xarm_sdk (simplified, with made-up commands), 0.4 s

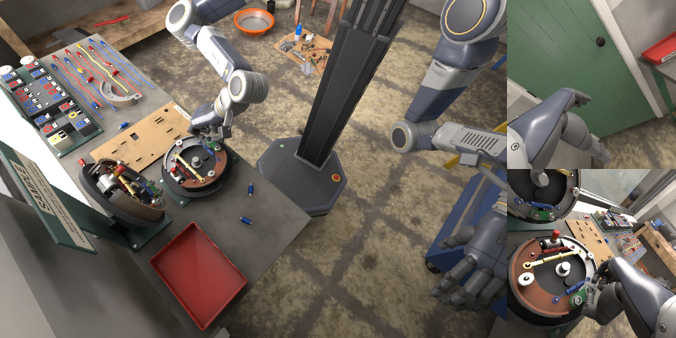R 439 -199 67, 0 0 -100, 40 -92 0, 10, tips 17 29 107, 18 65 108, 7 43 74, -10 40 66, -21 39 60. L 443 404 163, 29 0 -96, -96 0 -29, 96, tips 15 12 123, 21 -106 124, 4 -106 125, -13 -107 122, -28 -104 102. Base. Camera 700 138 640, -40 -27 -88, -59 81 2
right.set_servo_cartesian([439.5, -198.6, 66.8, 179.9, -0.2, 23.7])
right.set_gripper_position(91)
right.move_thumb(17.4, 28.8, 106.5)
right.move_index(17.9, 64.8, 107.8)
right.move_middle(6.6, 43.4, 74.5)
right.move_ring(-9.7, 40.2, 66.2)
right.move_little(-21.2, 38.9, 59.9)
left.set_servo_cartesian([442.6, 404.4, 163.5, -162.9, -0.1, -89.9])
left.set_gripper_position(850)
left.move_thumb(15.1, 12.0, 123.1)
left.move_index(21.1, -105.7, 124.2)
left.move_middle(4.0, -106.2, 125.3)
left.move_ring(-12.5, -106.9, 121.6)
left.move_little(-28.1, -104.4, 102.2)
base.move(0.0, 0.0, 0.0)

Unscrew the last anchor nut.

right.set_servo_cartesian([438.9, -198.1, 65.6, 180.0, 0.0, 21.7])
right.set_gripper_position(92)
right.move_thumb(17.5, 28.5, 106.3)
right.move_index(17.9, 64.9, 107.8)
right.move_middle(6.6, 43.4, 74.1)
right.move_ring(-9.8, 40.9, 66.3)
right.move_little(-21.0, 38.9, 60.0)
left.set_servo_cartesian([442.4, 404.4, 163.7, -162.9, -0.1, -89.9])
